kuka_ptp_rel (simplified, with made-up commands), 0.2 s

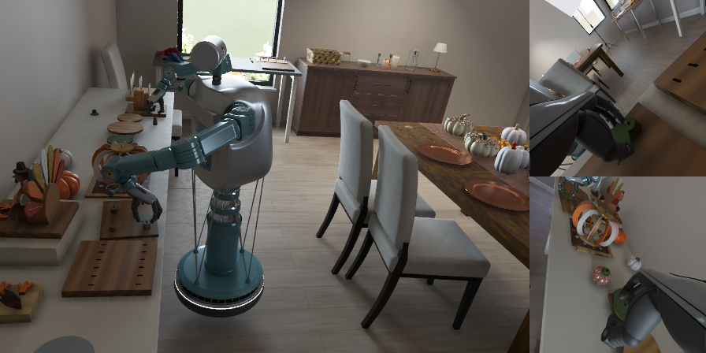R joints 82 145 -91 131 124 -45 -53, 198 -481 172, 0 0 -100, 93 37 0, 20, tips 17 22 106, 17 71 108, 6 44 74. L joints 92 30 -107 74 102 -104 -159, 460 264 40, -1 1 -100, 92 -40 -1, 36, tips 15 -20 124, 24 -69 125, 6 -74 125. Torso joints 263. Base. Camera 829 1598 907, -49 -76 -43, -86 50 11

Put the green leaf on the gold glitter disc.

R: PTP_REL {A1 0.05, A2 0.11, A3 0.14, A4 -0.01, A5 0.14, A6 -0.16, A7 -0.05}
R: GRIP(20.4)
L: PTP_REL {A1 2.45, A2 0.76, A3 -0.55, A4 1.91, A5 1.73, A6 -0.95, A7 0.85}
L: GRIP(21.2)
SET_torso({t1 -0.8})
